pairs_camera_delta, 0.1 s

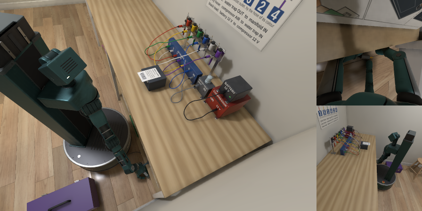R -108 620 1271, 45 75 48, -16 60 -79, 36, tips 0 -26 152, 23 13 153, -22 13 153. Base. Camera 1432, 9 -54 -84

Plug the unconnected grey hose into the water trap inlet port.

position x=+0 y=+2 z=+2 rotation rx=+0.0 ry=+0.0 rz=+0.0 grip=-11 thumb thumb_x=+0 thumb_y=+5 thumb_z=+0 index index_x=-5 index_y=-3 index_z=+0 middle middle_x=+5 middle_y=-3 middle_z=+0 | base forward=+0 left=+0 turn_left=+0.0
